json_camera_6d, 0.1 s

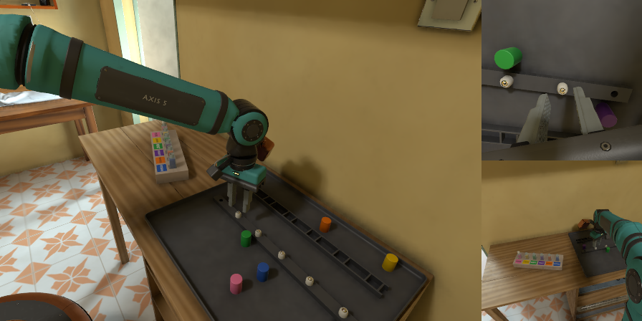R -5 110 692, -5 86 51, -86 -30 42, 31. Camera 1278, 5 -86 -51
{"arm": {"position": [-0.005, 0.110, 0.692], "rotation": [-0.515, 0.414, -0.751, -0.856, -0.299, 0.422], "gripper": 0.031}}

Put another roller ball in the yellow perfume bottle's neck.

{"arm": {"position": [-0.005, 0.114, 0.694], "rotation": [-0.515, 0.412, -0.752, -0.856, -0.298, 0.422], "gripper": 0.031}}
